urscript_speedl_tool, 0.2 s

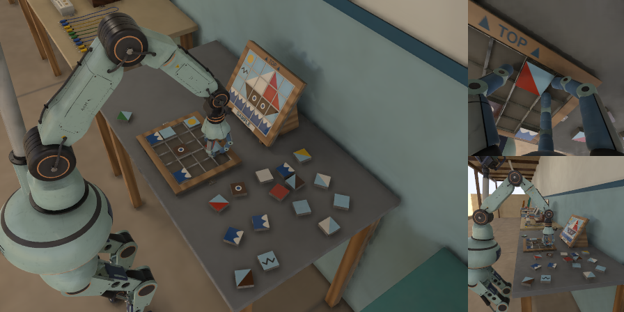R -55 1042 973, -1 100 0, 55 0 -83, 52, tips 0 -65 146, 16 9 146, -16 9 147. Base. Camera 1074, 1 74 67, 100 -1 0

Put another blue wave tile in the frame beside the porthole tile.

speedl(in_tool([0.000, 0.000, 0.000, 0.00, 0.00, 0.00]), a=5)
rq_move(166)
set_thumb([0.000, 0.000, 0.000])
set_index([0.000, 0.000, 0.000])
set_middle([0.000, 0.000, 0.000])
set_base([0.000, 0.000, 0.00])
